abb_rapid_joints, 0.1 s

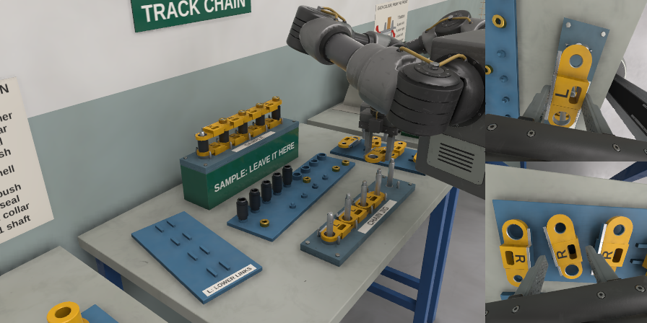R joints 94 17 -126 60 -61 20 9, 647 -269 66, 0 0 -100, -79 -62 0, 62. L joints 102 -4 -106 108 -71 6 131, 401 -18 151, 0 0 -100, -95 -32 0, 50. Torso joints 806. Base. Camera -391 876 667, 79 -45 -42, -51 -86 -4
T_ROB_R: MoveAbsJ [93.5,17.3,-126.0,59.7,-60.6,19.7,8.5], vmax, fine, tool0;
T_ROB_R: g_MoveTo 62.2;
T_ROB_L: MoveAbsJ [101.8,-4.2,-105.7,108.5,-70.9,6.1,130.7], vmax, fine, tool0;
T_ROB_L: g_MoveTo 49.7;
Set_torso [805.5];
Set_base [0.0,0.0,0.0];

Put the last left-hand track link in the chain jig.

T_ROB_R: MoveAbsJ [93.7,17.3,-126.0,59.9,-60.8,19.7,8.7], vmax, fine, tool0;
T_ROB_L: MoveAbsJ [101.3,-7.1,-105.7,106.4,-70.2,6.1,132.0], vmax, fine, tool0;
T_ROB_L: g_MoveTo 39.7;
Set_torso [804.4];
